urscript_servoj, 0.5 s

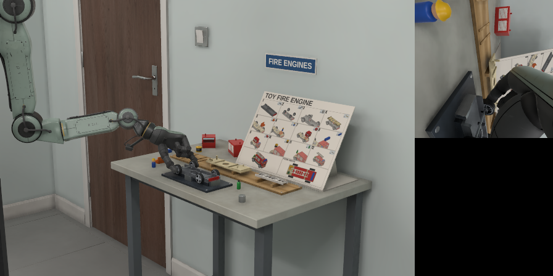R joints 29 -4 102 -21 -41 -39, 512 -335 40, 1 -77 -64, 100 0 2, 51, tips 19 8 149, 19 102 150, 8 54 76, -14 52 67. Torso joints 683. Base. Camera -753 -1954 648, 63 74 -24, 76 -65 0
servoj([0.5120, -0.0729, 1.7883, -0.3584, -0.7218, -0.6767])
rq_move(142)
set_thumb([0.019, 0.008, 0.149])
set_index([0.019, 0.102, 0.150])
set_middle([0.008, 0.054, 0.076])
set_ring([-0.014, 0.052, 0.067])
set_torso([0.683])
set_base([0.000, 0.000, 0.0000])

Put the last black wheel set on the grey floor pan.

servoj([0.5124, -0.0727, 1.7711, -0.3645, -0.7056, -0.6683])
rq_move(176)
set_thumb([0.021, 0.021, 0.148])
set_index([0.020, 0.090, 0.149])
